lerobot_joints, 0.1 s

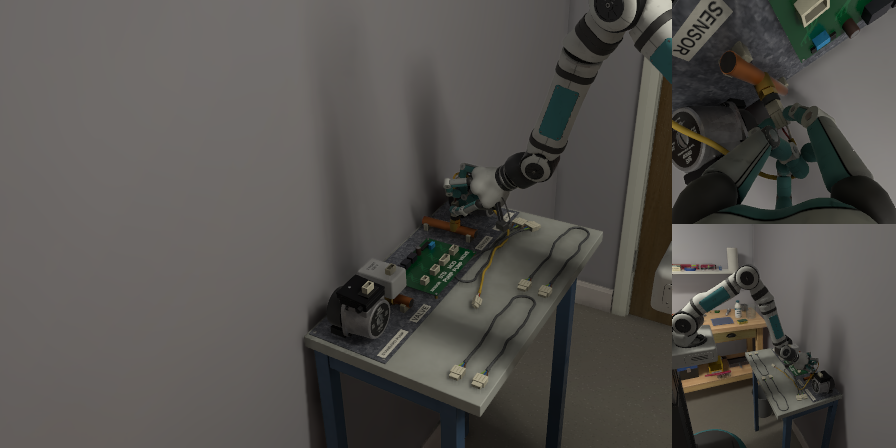R joints 20 48 114 -25 -34 8, 686 -159 95, 78 -2 -62, 62 1 78, 39, tips 0 28 100, 13 -6 149, 16 22 108, -16 22 108, -17 -7 149. Torso joints 805. Base. Camera -16 1241 1010, 52 -68 -52, -82 -56 -9
{"j1.pos": 19.8, "j2.pos": 47.5, "j3.pos": 113.7, "j4.pos": -25.5, "j5.pos": -34.3, "j6.pos": 8.5, "grip.pos": 24, "thumb_x.pos": 0.0, "thumb_y.pos": 27.8, "thumb_z.pos": 99.9, "index_x.pos": 12.6, "index_y.pos": -6.0, "index_z.pos": 148.5, "middle_x.pos": 16.0, "middle_y.pos": 21.8, "middle_z.pos": 108.2, "ring_x.pos": -15.7, "ring_y.pos": 21.8, "ring_z.pos": 108.0, "little_x.pos": -17.1, "little_y.pos": -7.0, "little_z.pos": 148.9, "t1.pos": 805.2, "forward.pos": 0.0, "left.pos": 0.0, "turn_left.pos": 0.0}

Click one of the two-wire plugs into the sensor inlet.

{"j1.pos": 19.6, "j2.pos": 45.8, "j3.pos": 113.9, "j4.pos": -26.3, "j5.pos": -33.0, "j6.pos": 9.6, "grip.pos": 25, "thumb_x.pos": 0.0, "thumb_y.pos": 27.9, "thumb_z.pos": 99.9, "index_x.pos": 4.6, "index_y.pos": 1.0, "index_z.pos": 143.5, "middle_x.pos": 16.1, "middle_y.pos": 21.8, "middle_z.pos": 108.8, "ring_x.pos": -16.0, "ring_y.pos": 21.9, "ring_z.pos": 108.9, "little_x.pos": -7.1, "little_y.pos": 0.0, "little_z.pos": 142.9, "t1.pos": 805.5, "forward.pos": -0.2, "left.pos": 0.2, "turn_left.pos": 0.0}
